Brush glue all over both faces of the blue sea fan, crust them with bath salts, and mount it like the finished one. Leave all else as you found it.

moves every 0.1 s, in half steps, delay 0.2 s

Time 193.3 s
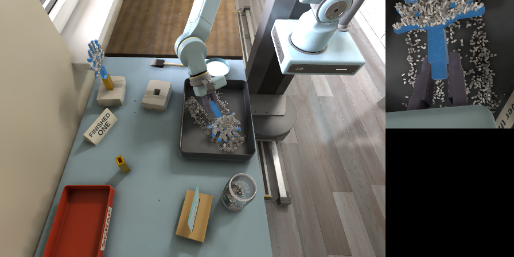C561 R517641352531581451416500446018e539557437

R478452534549494533500e563432435
R486454525549494533500e560446433
R492458512549494533500e561460426
R499462499549494535500e562472418
R504468490549494535500e560482414
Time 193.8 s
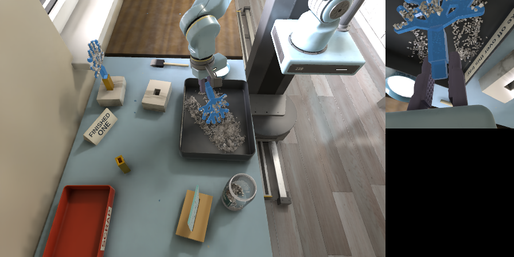C561 R512628361505600493419500441018e556539419

R506474487549494535500e555494415
R507480480547494537500
R511488470547494537500
R514494457546494538500
R515498444545494537500
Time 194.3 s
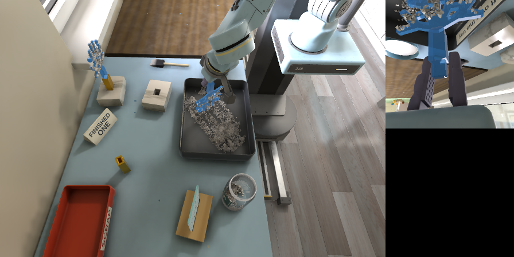C561 R513620358471589535423500437018e571539396

R519500434543494536500
R517502432540494533500
R515502447530496527500
R511502467519498517500
R503500484510498509500
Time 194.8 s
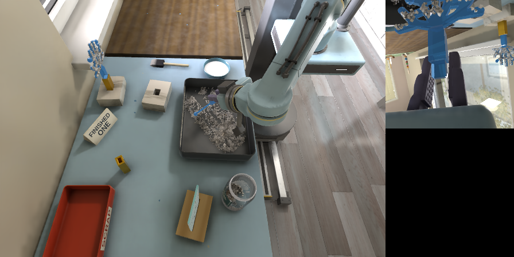C561 R517620342445557561426500433018e584555371

hold
hold
hold
hold
hold
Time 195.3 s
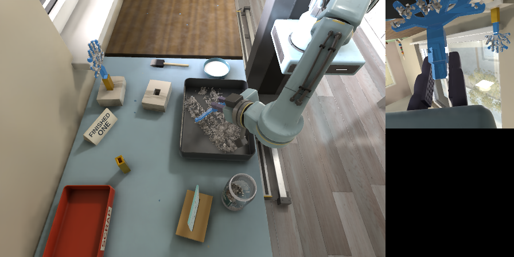C561 R518620339441550564427500432018e586558368

R500500500500500500494
hold
hold
hold
R500500503497500497500
